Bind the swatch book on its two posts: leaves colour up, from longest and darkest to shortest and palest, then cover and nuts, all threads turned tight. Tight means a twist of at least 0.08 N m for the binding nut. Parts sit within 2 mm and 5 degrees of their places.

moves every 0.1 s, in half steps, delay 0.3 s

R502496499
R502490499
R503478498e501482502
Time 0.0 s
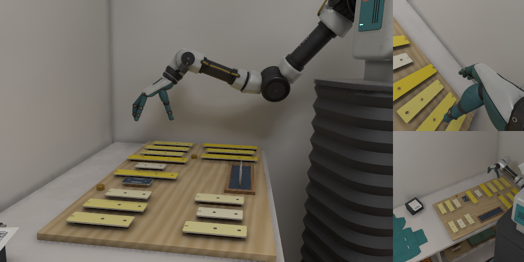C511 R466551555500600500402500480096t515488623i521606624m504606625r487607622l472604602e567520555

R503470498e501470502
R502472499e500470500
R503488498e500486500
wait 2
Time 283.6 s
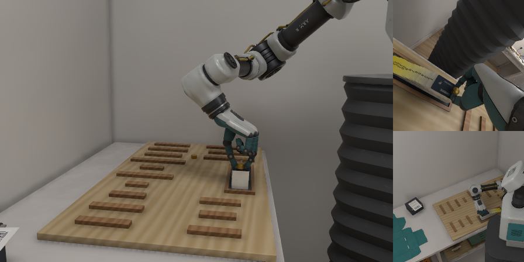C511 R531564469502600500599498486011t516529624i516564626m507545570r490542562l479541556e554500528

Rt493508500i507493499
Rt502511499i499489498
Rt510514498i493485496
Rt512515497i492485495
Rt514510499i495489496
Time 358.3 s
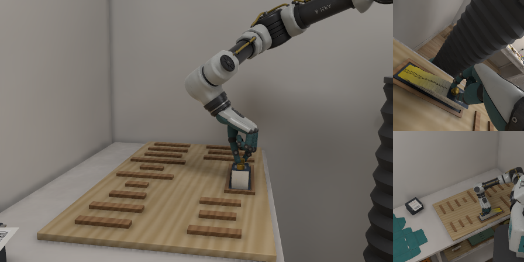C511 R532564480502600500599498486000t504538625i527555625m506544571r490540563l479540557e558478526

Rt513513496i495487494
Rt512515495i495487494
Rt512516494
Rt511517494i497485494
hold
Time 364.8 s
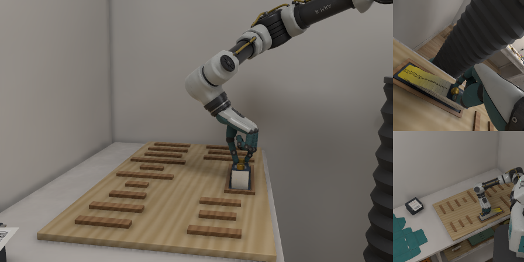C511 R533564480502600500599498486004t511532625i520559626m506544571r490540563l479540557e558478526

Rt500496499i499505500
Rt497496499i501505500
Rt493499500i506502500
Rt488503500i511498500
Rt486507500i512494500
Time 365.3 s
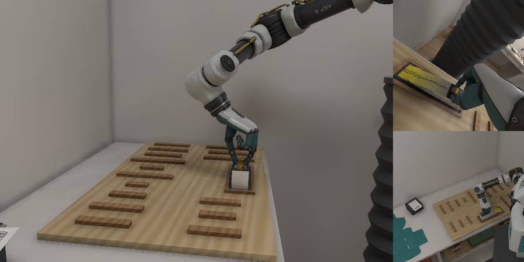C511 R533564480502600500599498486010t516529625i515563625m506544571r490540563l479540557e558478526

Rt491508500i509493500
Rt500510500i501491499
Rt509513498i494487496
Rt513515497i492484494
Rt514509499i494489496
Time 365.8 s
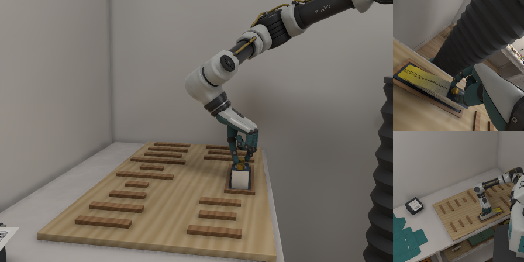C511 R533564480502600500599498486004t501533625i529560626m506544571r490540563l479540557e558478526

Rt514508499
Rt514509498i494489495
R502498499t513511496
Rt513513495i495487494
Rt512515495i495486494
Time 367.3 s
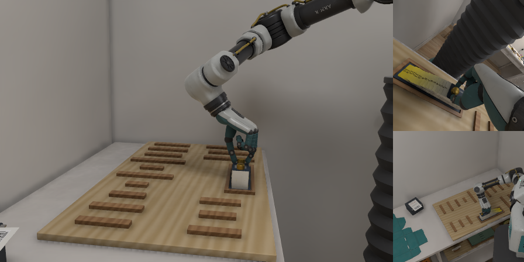C511 R532564480502600500599498486011t515528625i516564626m506544571r490540563l479540557e558478526

Rt496509499i504492499
Rt506512499i497488497
Rt512515498i492485495
Rt514509499i493488496
Rt514509499i494489496
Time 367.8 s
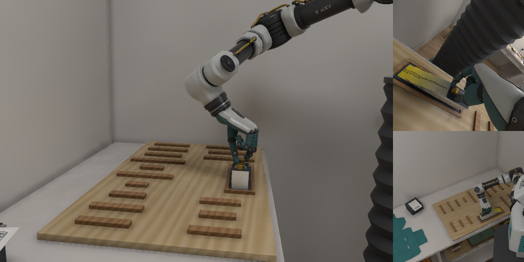C511 R533564480502600500599498486000t502536624i529557625m506544571r490540563l479540557e558478526

Rt514509498i495489496
Rt513511497i495488495
Rt513513496i494487494
Rt513514495
Rt512516494i495486493
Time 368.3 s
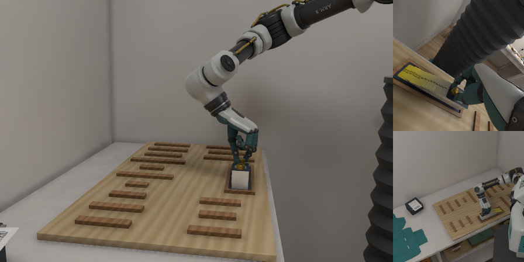C511 R533564480502600500599498486000t507535625i525557626m506544571r490540563l479540557e558478526

Rt511517494
Ri499484494
Rt503500499i499501500
Rt501498499i499503500
Rt501496500i499505500
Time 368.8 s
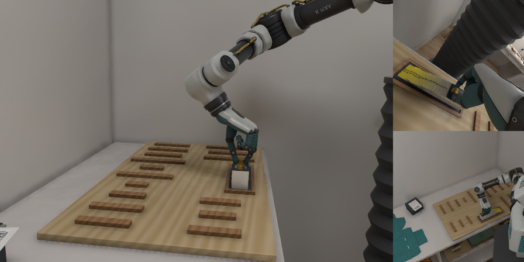C511 R533564480502600500599498486005t514531625i516560625m506544571r490540563l479540557e558478526

Rt499497500i502503500
Rt493499500i507501500
Rt487504500i511497500
Rt486507500i512494500
Rt492508500i507493500
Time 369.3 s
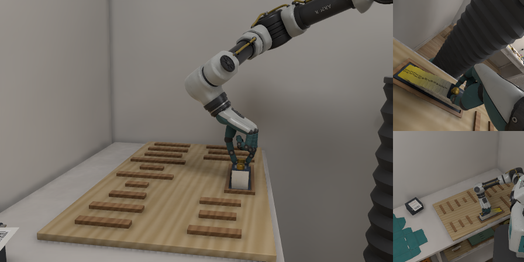C511 R533564480502600500599498486011t515528625i517565626m506544571r490540563l479540557e558478526

Rt503511499i500490498
Rt511514498i494486496
Rt513515497i492484494
Rt514509499i494489496
hold
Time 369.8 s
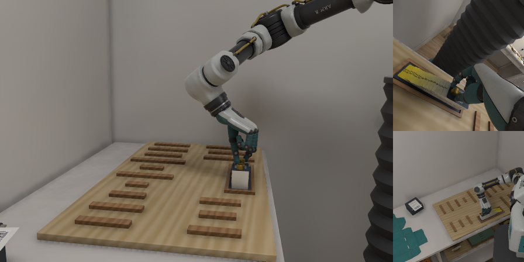C511 R533564480502600500599498486000t503537625i528556625m506544571r490540563l479540557e558478526

Rt514510497i495489495
Ri494488494
Rt514513495
Rt513515495i495486494
Rt512516494i496485494
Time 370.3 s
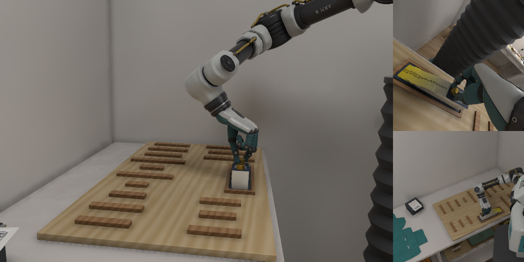C511 R533564480502600500599498486000t506535625i525557626m506544571r490540563l479540557e558478526

Rt511518494
hold
Rt503499500i498502500
Rt501496499i498505500
Rt500496499i500505499
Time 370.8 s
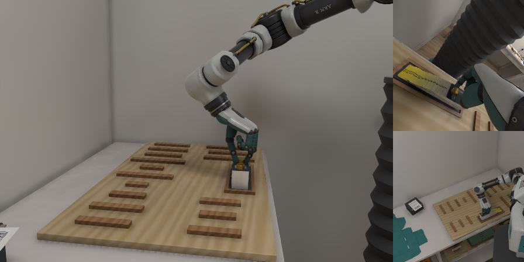C511 R533564480502600500599498486005t514531625i517560626m506544571r490540563l479540557e558478526

Rt495498499i505503499
Rt489502500i510499500
Rt486506500i512495500
Rt490508500i510492500
Rt499509500i503491499
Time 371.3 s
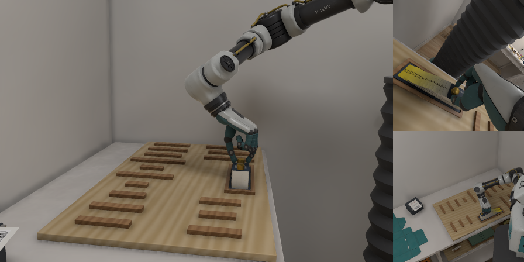C511 R533564480502600500599498486012t513528624i519565625m506544571r490540563l479540557e558478526

Rt508513499i496488497
Rt513515498i492485495
Rt514509499i493489496
hold
R502498499t513510498
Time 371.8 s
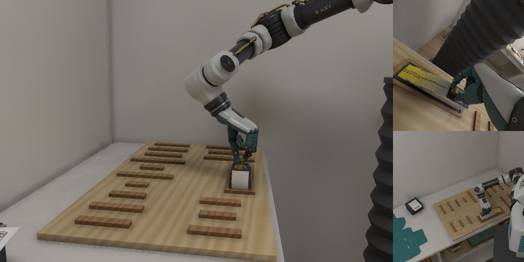C511 R533564480502600500599498486000t503537625i528555625m506544571r490540563l479540557e558478526

Rt513512496i495488495
Rt513514495i495488494
Ri495487494
Rt512516494i496486494
Rt511517494i497485494
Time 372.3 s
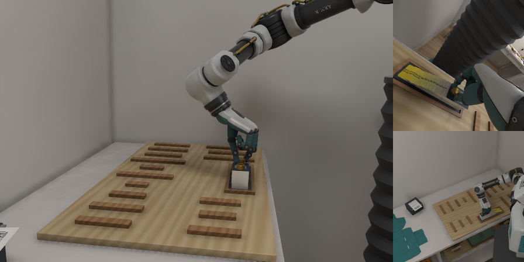C511 R533564480502600500599498486001t507534625i524557626m506544571r490540563l479540557e558478526

Rt510518494
Rt504500500i497501500
Rt502497500i498504500
Rt501496500i499505500
Rt498497500i503503500
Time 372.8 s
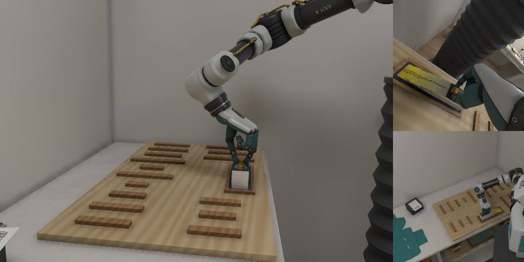C511 R533564480502600500599498486005t514532625i516560626m506544571r490540563l479540557e558479526

Rt492500499i509500500
Rt487504500i512496500
Rt487507500i512493500
Rt494508500i506493500
Rt504512499i498489498
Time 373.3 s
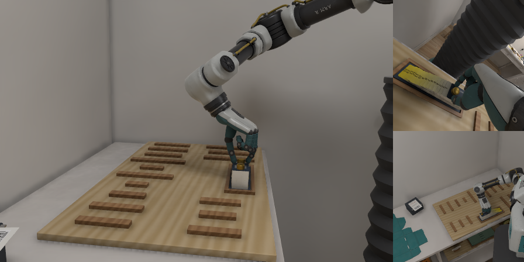C511 R533564480502600500599498486011t512528625i519565626m506544571r490540563l479540557e558479526

Rt512515498i492485495
Rt513514497i492485494
Rt514509499i494489496
Rt514509498
Rt514510497i495489495
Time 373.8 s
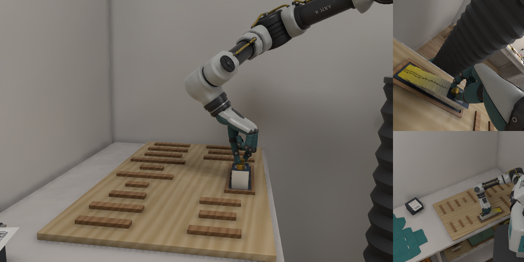C511 R532564480502600500599498486000t504538625i527555625m506544571r490540563l479540557e558479526

Rt513512496i494487494
Rt513514495i494487493
Rt513516494
Ri497485494
hold
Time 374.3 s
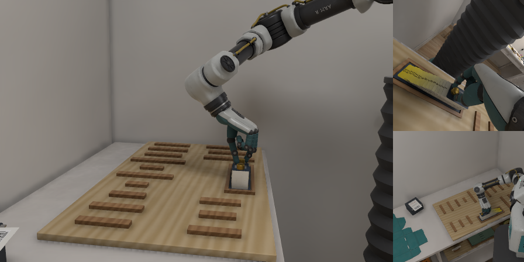C511 R533564480502600500599498486001t507534625i524558626m506544571r490540563l479540557e558479526

hold
Rt501498500i499502500
Rt500495500i500505500
Rt498495500i502504500
Rt493498500i506502500
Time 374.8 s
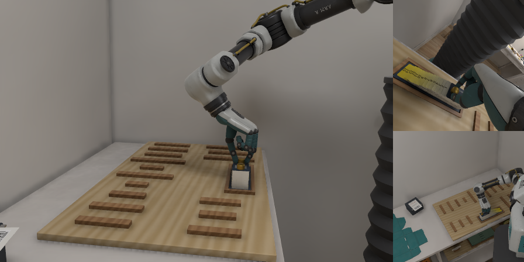C511 R532565480502600500599498486005t516532625i515561626m506544571r490540563l479540557e558479526

Rt488503500i511498500
Rt486507500i512494500
Rt491508499i508493499
Rt500510499i501490498
Rt509513498i494487496
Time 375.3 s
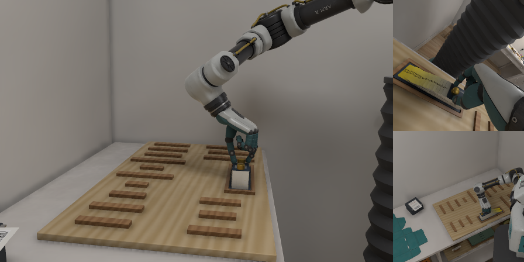C511 R533564480502600500599498486010t507529625i524564626m506544571r490540563l479540557e558479526

Rt513515497i492485495
Rt514509499i494489497
Ri495489496
Rt514510498
Rt513512496i495487494
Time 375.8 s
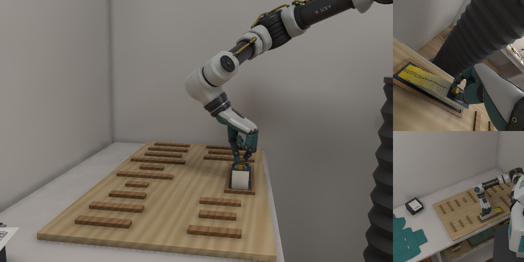C511 R533564480502600500599498486000t504538625i526556625m506544571r490540563l479540557e558479526

Rt513513495i495487494
Rt512515494i494486493
hold
Rt510517494
Ri500484494
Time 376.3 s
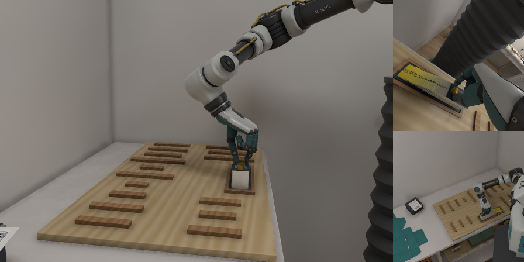C511 R533564480502600500599498486002t509534625i523558626m506544571r490540563l479540557e558479526

Rt502499499i499501500
Rt501496499i499504500
Rt500496500i500505500
Rt496498500i504503500
Rt490501500i509500500
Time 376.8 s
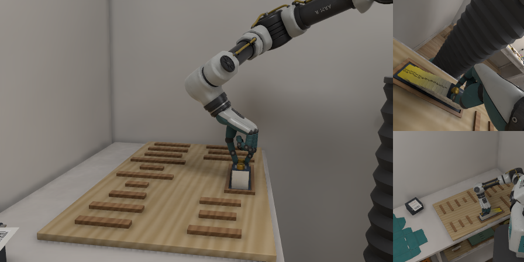C511 R533564480502600500599498486006t516531625i515561625m506544571r490540563l479540557e558479526

Rt486505500i512495500
Rt488507500i511493500
Rt496509500i504492499
Rt506512499i497488497
Rt512515498i492485495
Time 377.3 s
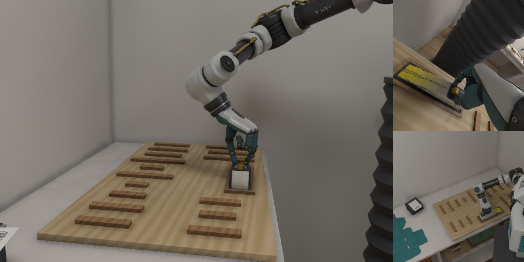C511 R533564480502600500599498486007t504530625i526562626m506544571r490540563l479540557e558479526

Rt515509499
Ri494489496
Rt514509498
Rt513512497i495488495
Rt512513495i495487494
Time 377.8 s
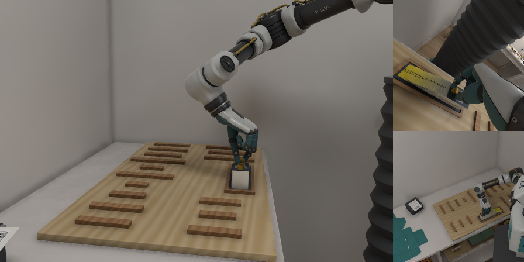C511 R533564480502600500599498486000t505537625i526556625m506544571r490540563l479540557e558479526

Rt512515495i495486494
Rt512516494
Rt511517494i496485494
hold
Rt504500499i496501499
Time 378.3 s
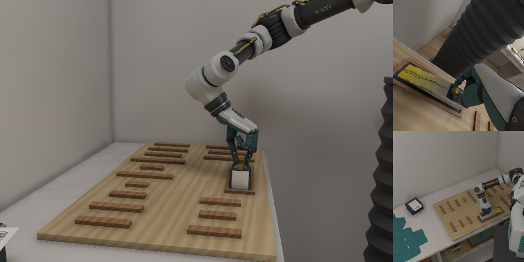C511 R533564480502600500599498486003t510533625i522559626m506544571r490540563l479540557e558479526

Rt502498499i498504499
Rt501496500i499505500
Rt498497500i502504500
Rt492499500i507501500
Rt487503500i512497500
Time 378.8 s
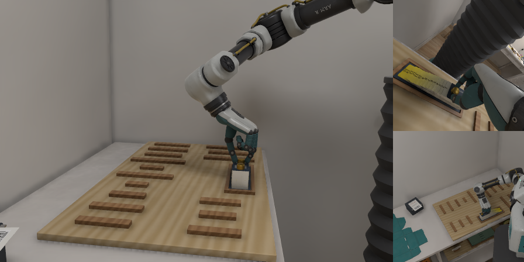C511 R532564480502600500599498486008t515530625i515563625m506544571r490540563l479540557e558479526

Rt487507500i512493500
Rt493508500i507492500
Rt502511499i499490498
Rt511514498i494486496
Rt513515497i492485494
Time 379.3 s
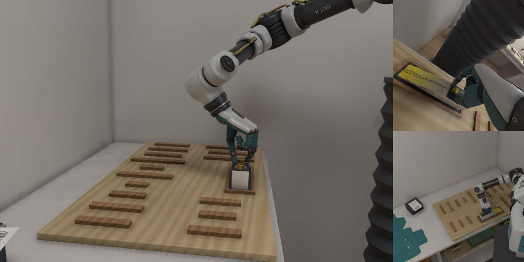C511 R533564480502600500599498486006t502531625i529561626m506544571r490540563l479540557e558479526

Rt514509499i494489496
hold
Rt514510497i495489495
Ri495488494
Rt513514495i495487494
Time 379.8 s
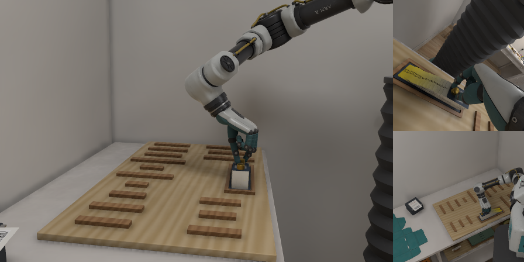C511 R533564480502600500599498486000t504537625i526556625m506544571r490540563l479540557e558479526

Rt512515494i495486494
Rt512516494
Rt511518494
hold
Rt501499499i498502500
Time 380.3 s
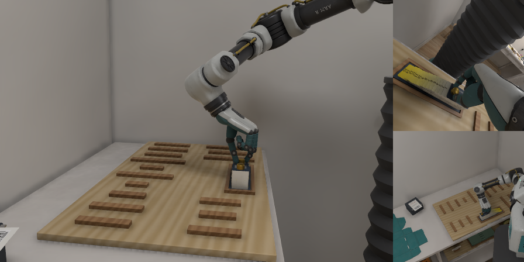C511 R533564480502600500599498486004t511532625i519560626m506544571r490540563l479540557e558479526

Rt500496499i499505500
Rt499496500i500505500
Rt495498500i505503500
Rt489502500i510499500
Rt486506500i513494500
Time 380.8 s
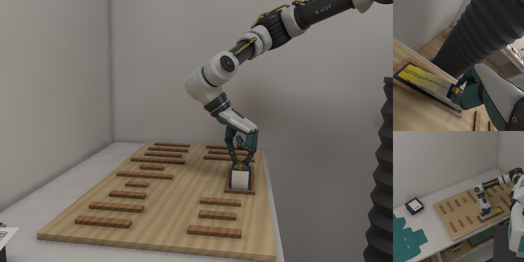C511 R532564480502600500599498486009t516529624i516563626m506544571r490540563l479540557e558479526

Rt489508500i509492500
Rt498509500i502491499
Rt508513499i495488497
Rt513515497i492485494
Rt514509499i494489496
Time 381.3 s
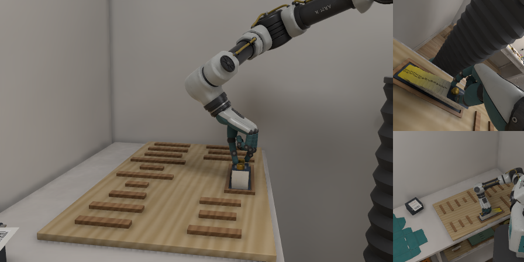C511 R533564480502600500599498486003t501533625i530559626m506544571r490540563l479540557e558479526

hold
Rt514510498
R502498499t513511496i494488494
Rt513513495i494487494
hold
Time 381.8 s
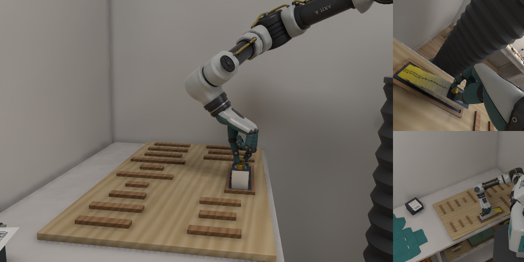C511 R533564480502600500599498486000t506536625i526556626m506544571r490540563l479540557e558479526

Rt512516494i497485494
Rt511518494i497485494
hold
Rt503500500i496502500
Rt501497500i498504500
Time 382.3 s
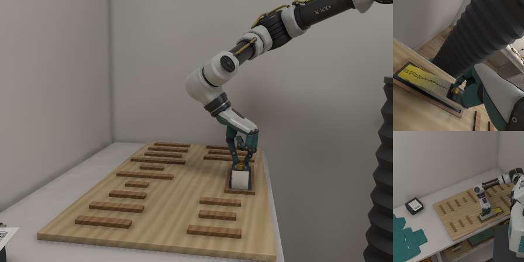C511 R533565480502600500599498486004t511532625i521559626m506544571r490540563l479540557e558479526

Rt501496499i499505499
Rt498497499i503503499
Rt492500499i509501500
Rt487504500i513496501
Rt487507500i512493500
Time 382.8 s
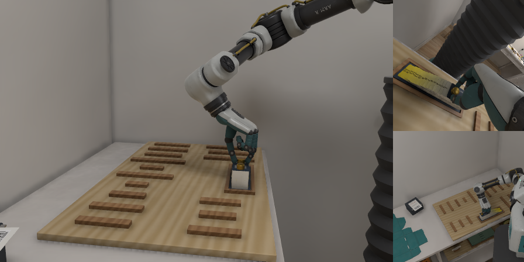C511 R533565480502600500599498486010t516528625i515564625m506544571r490540563l479540557e558479526

Rt494509500i505492499
Rt504512500i497489498
Rt511515498i492486496
Rt513514497i493485495
Rt514509499i495489496
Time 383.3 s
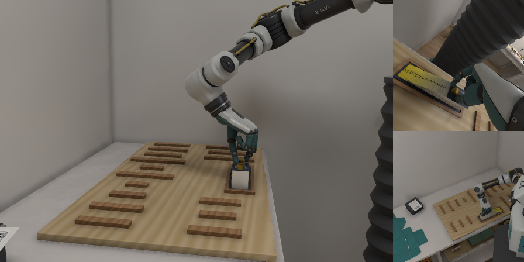C511 R533565480502600500599498486001t501535625i530557625m506544571r490540563l479540557e558479526

Rt514509498i495489495
Rt514510497i494489494
Rt514512496i494488494
Rt513514495i494487494
hold
